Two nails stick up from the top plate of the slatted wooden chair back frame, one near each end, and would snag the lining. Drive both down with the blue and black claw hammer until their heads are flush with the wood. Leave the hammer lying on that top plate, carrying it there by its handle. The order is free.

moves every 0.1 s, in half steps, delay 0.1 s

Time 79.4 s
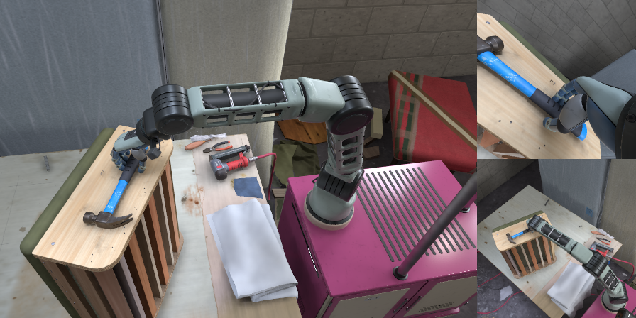C547 R443667393496600498402497518026t513521603i517557604m503561605r490560602l477561592e571635420

Rt504532485i499481494m500491497r500493498
R502498499t504531485i499480493m500490497l500497500
R502496499t504531484i499479492m501490497l500496500
R502490501t501514494i499485494m501493499r500498500
R502488501i499483493m500495500r500499501l500497500
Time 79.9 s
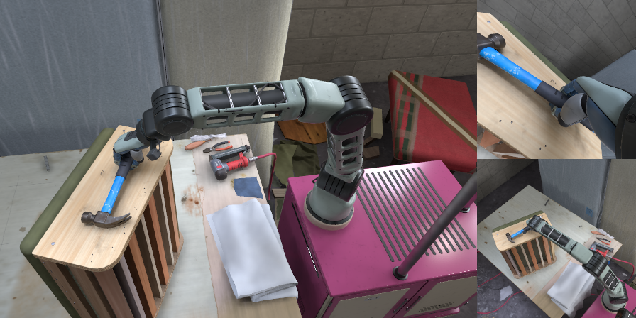C547 R443667392496600498402497518000t514542597i519547602m504548601r490553600l477559592e571635420

R502488501t501513494r500499500l500497500
R502490501t503514493m500495499r500498500l500496500
R502492501t505515492i499485492r500497500
Rt507516492i501484492
Rt507517491i500483492m500495498r500498500l501497500
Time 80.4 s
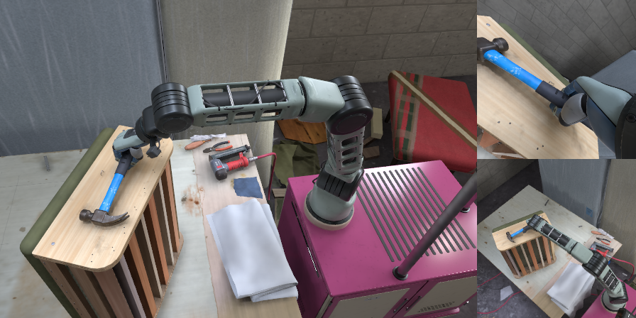C547 R443666393496600498402497518000t511542598i517543602m504545602r490551601l477555592e571635420

Rt506517491r500497500
Ri499483491m500494498l500498500
Rt506518491i499483491l499498499
R502494499501500502500t506515492i499486493m501496498r500498500
R500488500506498513500t505509497i499490496m501498499
R500484500512494521500t505504500i500492498m501499500
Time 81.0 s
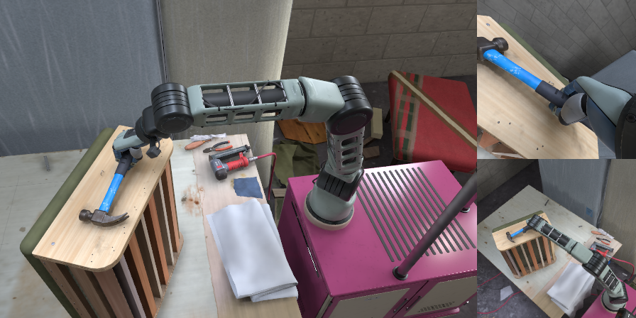C547 R443666393496600499402496518000t511542599i517543603m503544603r490547601l477553591e571635420

R500482500518492526500t505500502i500494498m501500500l500500501
R498482501518494526500t504499501
R499482498518494526500t503499501i499491496r500501501
R498482499518492526500i499492497m499500500
R498484499516490527500t503498501i499493497l500499500
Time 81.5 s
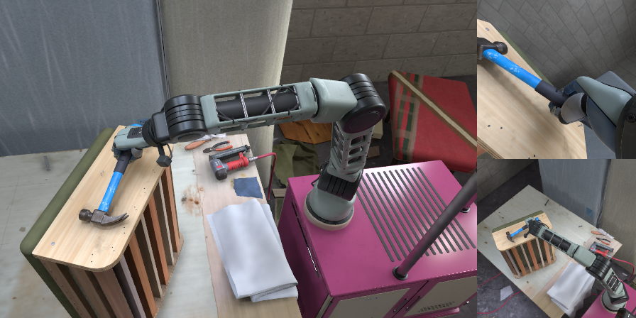C547 R441662393473595513405472509000t512540601i518544604m504545604r490547601l477553592e578633420

R498486499516490527500t503498502i499494498
R499486498516490527500r500499500
R499486498514490527500
R498486499514488527500
R498488499513488525500
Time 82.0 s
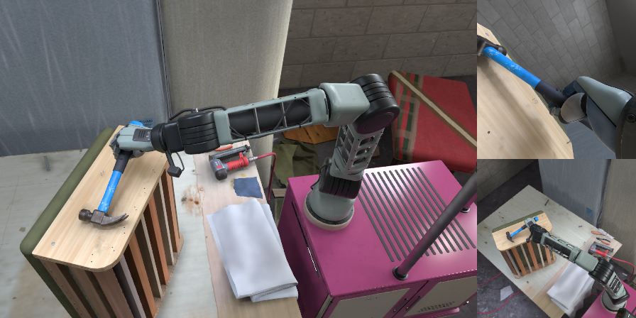C547 R439658392449583522415448494000t512538602i518543604m503545604r490547602l477552592e586632418

R498488499512488526500t504500500
R498490499510486528500
R499492498510486526500
R501490498509488524500
R502490499505492517500
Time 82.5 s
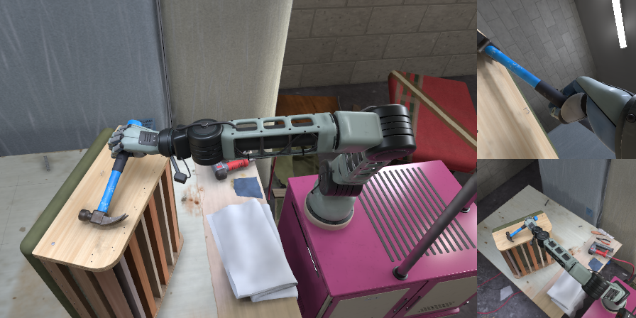C547 R437656392427565522431431478000t512538602i518543604m503545604r490546602l477552592e594641397

R504492499502498508500
hold
hold
R501498502
Rt505509496i499490495m501497499r500498499l500499500
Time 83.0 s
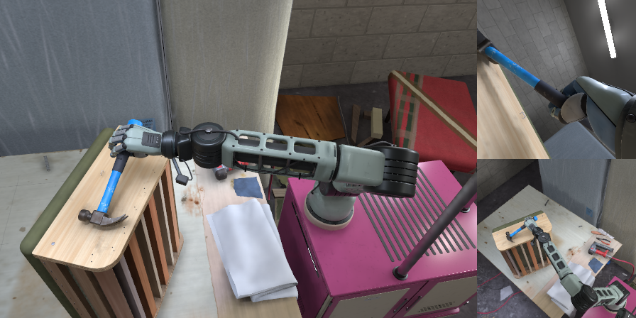C547 R437655391422559521437426474000t512538602i518543604m503545604r490546602l477552592e594651382

Rt507521489i499484491m501494497r500497499
R502496501t508527483i498479488m501491496r501496498l500498500
R502488501t508525484
R502478501498500499500t509523485i499480488l500498500
R502474501493502496500t509523485
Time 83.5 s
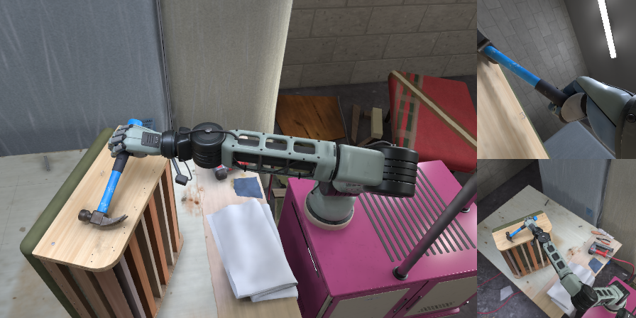C547 R437653391422559521437426474000t511542600i518539603m504545604r490542600l477550592e594648385

R502470501490504494500t509524485l500498499
R502468499490504493500t507526482i499486492
R501468498487504491500
R501466498483506490500
R502464493478508488500
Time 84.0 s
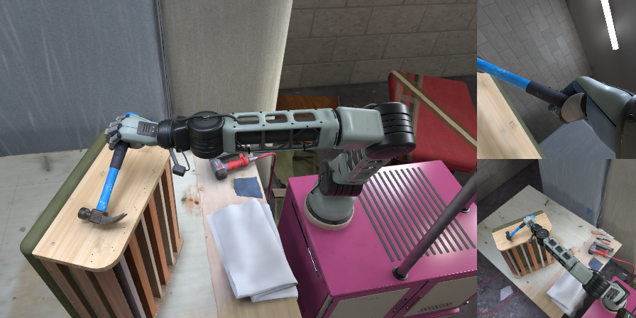C547 R437646391427566518432429483000t511542600i517539603m504545604r490542600l477548591e591635409

R504462491473508485500
R505462488470508483500
R504466484468510484500
R503470482468510484500
R503476482468508482500
